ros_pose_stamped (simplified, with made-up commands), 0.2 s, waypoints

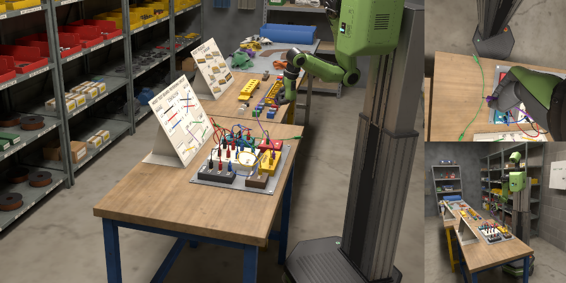R 268 -266 995, 43 -64 -64, -28 59 -76, 1, tips 17 35 125, 16 58 126, 6 45 62, -10 43 55. Base. Camera 1080 1622 1676, -24 -89 -40, -97 26 1
pose: {position: {x: 0.2677, y: -0.2661, z: 0.9951}, orientation: {x: -0.222, y: 0.879, z: -0.398, w: 0.142}}
gripper: {position: 0.0014}
thumb: {thumb_x: 0.0174, thumb_y: 0.0353, thumb_z: 0.1250}
index: {index_x: 0.0157, index_y: 0.0582, index_z: 0.1260}
middle: {middle_x: 0.0064, middle_y: 0.0451, middle_z: 0.0621}
ring: {ring_x: -0.0099, ring_y: 0.0427, ring_z: 0.0555}
base: {forward: 0.0000, left: 0.0000, turn_left: 0.000}

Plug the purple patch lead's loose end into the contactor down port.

pose: {position: {x: 0.2672, y: -0.2659, z: 0.9953}, orientation: {x: -0.222, y: 0.878, z: -0.398, w: 0.142}}
gripper: {position: 0.0000}
thumb: {thumb_x: 0.0177, thumb_y: 0.0466, thumb_z: 0.1217}
index: {index_x: 0.0181, index_y: 0.0460, index_z: 0.1220}
middle: {middle_x: 0.0064, middle_y: 0.0451, middle_z: 0.0620}
ring: {ring_x: -0.0098, ring_y: 0.0423, ring_z: 0.0556}
base: {forward: -0.0087, left: -0.0001, turn_left: 0.036}
